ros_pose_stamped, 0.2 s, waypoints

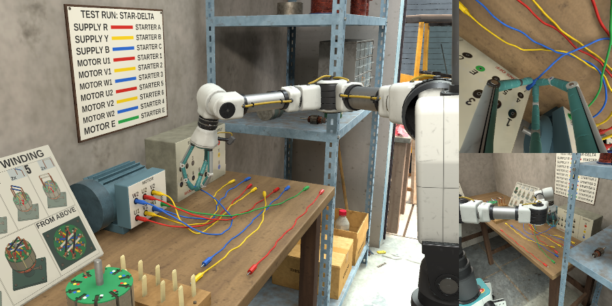R 712 -256 58, 24 -1 -97, -10 99 -4, 6, tips 0 -14 198, 6 4 197, -6 4 198. Base. Camera 74 900 533, 40 -88 -27, -91 -41 -1
pose: {position: {x: 0.7123, y: -0.2556, z: 0.0578}, orientation: {x: -0.050, y: 0.992, z: -0.012, w: 0.118}}
gripper: {position: 0.0060}
thumb: {thumb_x: 0.0000, thumb_y: -0.0137, thumb_z: 0.1985}
index: {index_x: 0.0056, index_y: 0.0044, index_z: 0.1969}
middle: {middle_x: -0.0062, middle_y: 0.0041, middle_z: 0.1979}
base: {forward: 0.0000, left: 0.0000, turn_left: 0.000}

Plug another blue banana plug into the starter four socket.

pose: {position: {x: 0.7206, y: -0.2575, z: 0.0579}, orientation: {x: -0.061, y: 0.991, z: -0.014, w: 0.120}}
gripper: {position: 0.0000}
thumb: {thumb_x: 0.0000, thumb_y: 0.0033, thumb_z: 0.1925}
index: {index_x: -0.0003, index_y: -0.0076, index_z: 0.1922}
middle: {middle_x: -0.0038, middle_y: -0.0058, middle_z: 0.1957}
base: {forward: 0.0000, left: 0.0001, turn_left: 0.000}
